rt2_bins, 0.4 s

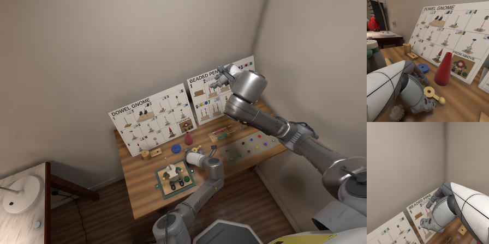R 631 -320 443, 60 29 -75, 42 -91 -1, 17, tips 15 27 134, 16 74 135, 7 47 80, -11 44 72. L 598 -171 18, 49 -41 -77, -64 -77 0, 29, tips 14 -20 134, 16 -82 136, 7 -47 80, -11 -43 71. Camera 239 44 983, 48 -24 -84, -56 -82 -9

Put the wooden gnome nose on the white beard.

0 128 128 128 128 128 128 211 128 128 128 128 128 128 128 128 128 128 128 128 128 128 128 128 128 128 206 129 123 128 128 134 128 128 128 128 128 128 128
